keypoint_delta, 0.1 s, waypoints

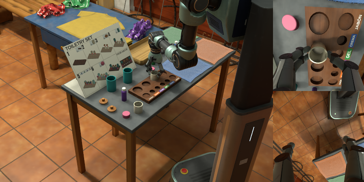R 730 913 1670, 0 100 0, -93 0 -38, 126, tips 0 -75 146, 12 74 147, -12 74 147. L 113 1062 1586, 0 100 0, 74 0 -67, 40, tips 0 29 145, 12 -28 147, -12 -28 146. Base. Camera 1117, 0 60 80, 100 -1 0

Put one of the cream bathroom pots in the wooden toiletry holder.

R500500500500500501500501501 L500502501489501509511501488t500487497i500510498m500510498 B501500500
